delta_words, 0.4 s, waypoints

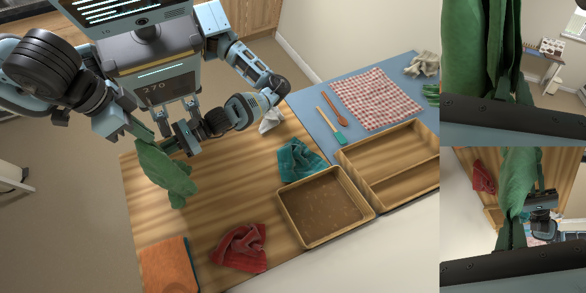R -181 387 240, 37 93 -1, -39 16 91, 4. L -215 555 279, -88 9 -47, -47 -2 88, 10. Base. Camera 1704, -4 88 47, 100 5 0

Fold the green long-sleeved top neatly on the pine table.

R right 0 close 1 L right 0 tipaway 0
